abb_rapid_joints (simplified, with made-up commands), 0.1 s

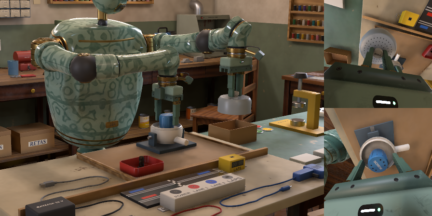R joints 97 10 -85 90 -131 115 130, 478 10 111, 0 0 -100, 100 2 0, 80. L joints 108 12 -80 42 133 -128 77, 652 160 214, 0 0 -100, 1 -100 0, 25. Torso joints 269. Base. Camera 1870 -1165 533, -75 62 -21, 64 77 1
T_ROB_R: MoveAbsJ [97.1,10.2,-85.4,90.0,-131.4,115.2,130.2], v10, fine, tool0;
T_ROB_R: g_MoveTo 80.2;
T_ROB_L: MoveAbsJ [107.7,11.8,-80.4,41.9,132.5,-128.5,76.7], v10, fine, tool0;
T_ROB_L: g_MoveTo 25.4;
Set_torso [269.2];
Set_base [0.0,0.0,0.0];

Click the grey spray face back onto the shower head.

T_ROB_R: MoveAbsJ [99.9,10.4,-84.7,90.3,-129.9,117.2,129.1], v150, fine, tool0;
T_ROB_R: g_MoveTo 89.7;
T_ROB_L: MoveAbsJ [107.7,11.8,-80.5,42.0,132.6,-128.5,76.8], v10, fine, tool0;
T_ROB_L: g_MoveTo 0.3;
Set_base [0.0,-0.1,0.0];
